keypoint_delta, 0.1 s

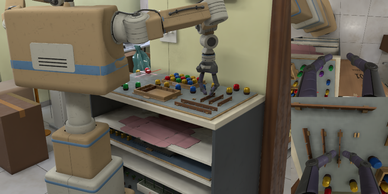R 265 503 1508, 0 100 0, -72 0 69, 14, tips 0 -16 146, 0 15 146. L -408 364 1726, 0 100 0, -78 0 63, 35, tips 0 26 147, 0 -25 146. Base. Camera 550, -1 32 95, 100 4 0

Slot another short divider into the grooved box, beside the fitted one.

R501516500496500504503500497t500500499i500500500 L500500500504500498497500503t500500500i500500501 B500500500
